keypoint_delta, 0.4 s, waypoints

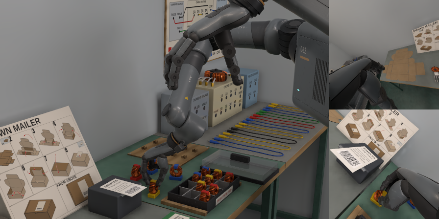R -26 634 1460, -5 100 2, -93 -5 37, 15, tips 16 31 123, 25 62 125, 6 62 124, -13 40 62. L 72 184 870, 0 100 0, 99 0 14, 96, tips 17 13 122, 29 -106 123, 6 -107 125, -18 -107 121. Base. Camera 687, 0 27 96, 100 -1 0

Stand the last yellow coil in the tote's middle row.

R514438492487499505514500495t503526491i499486496m500488495r500501496 L500500500 B500500500
